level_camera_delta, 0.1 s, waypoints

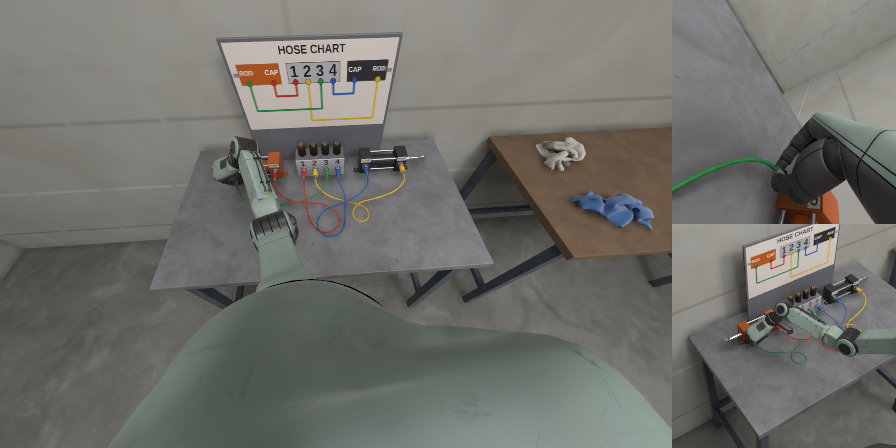R -422 700 656, -3 92 39, -100 0 -8, 0, tips 21 42 148, 24 66 150, 8 52 86, -14 49 76. Base. Head -20 57. Camera 751, 0 84 54, 100 0 0

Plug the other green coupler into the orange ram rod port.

R499500503500500500500t500514496i501486494m500500496r500500498 B500500500
